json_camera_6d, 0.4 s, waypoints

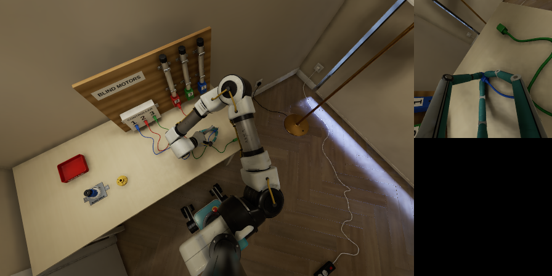R 50 -46 978, 58 -33 74, -41 67 62, 9, tips 0 -8 198, 10 4 199, -12 5 199. Camera 913, 0 -36 -93
{"arm": {"position": [0.050, -0.046, 0.978], "rotation": [0.706, 0.660, -0.255, -0.406, 0.674, 0.617], "gripper": 0.009, "thumb": [0.000, -0.008, 0.198], "index": [0.010, 0.004, 0.199], "middle": [-0.012, 0.005, 0.199]}}

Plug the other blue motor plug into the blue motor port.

{"arm": {"position": [0.040, -0.099, 0.934], "rotation": [0.888, 0.431, -0.163, -0.262, 0.764, 0.589], "gripper": 0.000, "thumb": [0.000, 0.000, 0.195], "index": [-0.007, -0.003, 0.192], "middle": [0.003, -0.001, 0.194]}}
